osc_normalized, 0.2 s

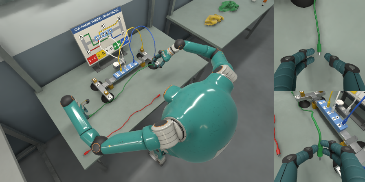R 450 -164 153, 36 56 -75, 89 -45 10, 6, tips 0 -11 142, 12 10 145, -12 13 145. L 498 435 63, -2 -19 -98, -99 10 0, 24, tips 0 21 146, 12 -20 146, -12 -20 146. Base. Camera -39 473 1040, 39 -36 -85, -67 -74 1

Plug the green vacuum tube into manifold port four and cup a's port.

[0.000, 0.000, 0.000, 0.000, 0.000, 0.000, 1.00, 0.000, 0.000, 0.000, 0.000, 0.000, 0.000, 0.000, 0.000, 0.000, -0.005, -0.074, -0.079, 0.136, -0.040, 0.072, 0.62, 0.000, 0.000, 0.000, 0.000, 0.000, 0.000, 0.000, 0.000, 0.000, 0.000, 0.000, 0.000]
